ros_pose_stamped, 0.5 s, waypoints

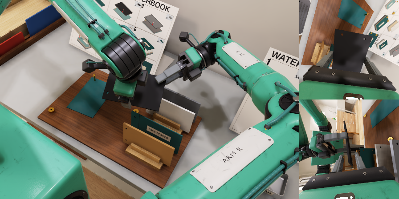R 533 -65 215, -85 43 -30, 40 15 -91, 36. L 475 -10 206, 40 16 -90, 84 32 43, 100. Base. Camera 44 -311 771, 57 32 -76, 56 -83 7
right_pose: {position: {x: 0.5330, y: -0.0646, z: 0.2150}, orientation: {x: -0.610, y: -0.527, z: 0.226, w: 0.547}}
right_gripper: {position: 0.0364}
left_pose: {position: {x: 0.4747, y: -0.0101, z: 0.2064}, orientation: {x: 0.552, y: 0.804, z: 0.184, w: 0.121}}
left_gripper: {position: 0.1001}
base: {forward: 0.0000, left: 0.0000, turn_left: 0.000}

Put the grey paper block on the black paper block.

right_pose: {position: {x: 0.5746, y: -0.1041, z: 0.2232}, orientation: {x: -0.625, y: -0.561, z: 0.158, w: 0.519}}
left_pose: {position: {x: 0.4675, y: 0.0260, z: 0.1992}, orientation: {x: 0.593, y: 0.777, z: 0.174, w: 0.117}}
left_gripper: {position: 0.0901}
base: {forward: 0.0001, left: -0.0001, turn_left: -0.001}
